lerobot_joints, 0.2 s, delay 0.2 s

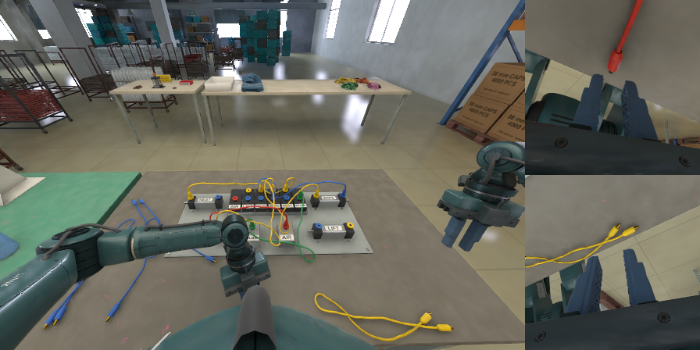R joints 88 86 -92 98 -80 103 31, 322 -469 199, -33 11 -94, -30 -95 0, 24. L joints 55 26 -88 106 89 -80 -83, 249 16 50, -50 -19 -84, 36 -93 0, 21. Torso joints 426. Base. Head -2 39. Camera 115 -2 585, 78 -2 -63, -3 -100 0
{"right_j1.pos": 87.8, "right_j2.pos": 85.5, "right_j3.pos": -92.4, "right_j4.pos": 98.0, "right_j5.pos": -80.5, "right_j6.pos": 102.8, "right_j7.pos": 30.9, "right_grip.pos": 22, "left_j1.pos": 55.4, "left_j2.pos": 26.0, "left_j3.pos": -87.9, "left_j4.pos": 105.6, "left_j5.pos": 89.1, "left_j6.pos": -80.4, "left_j7.pos": -82.7, "left_grip.pos": 19, "t1.pos": 425.7, "forward.pos": 0.0, "left.pos": 0.0, "turn_left.pos": 0.0, "pan.pos": -1.7, "tilt.pos": 39.1}

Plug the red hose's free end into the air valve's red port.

{"right_j1.pos": 87.8, "right_j2.pos": 85.5, "right_j3.pos": -92.4, "right_j4.pos": 98.0, "right_j5.pos": -80.5, "right_j6.pos": 102.8, "right_j7.pos": 30.9, "right_grip.pos": 22, "left_j1.pos": 51.1, "left_j2.pos": 24.8, "left_j3.pos": -85.8, "left_j4.pos": 94.1, "left_j5.pos": 98.8, "left_j6.pos": -82.2, "left_j7.pos": -95.6, "left_grip.pos": 19, "t1.pos": 425.7, "forward.pos": 0.0, "left.pos": 0.0, "turn_left.pos": 0.0, "pan.pos": -1.6, "tilt.pos": 39.1}
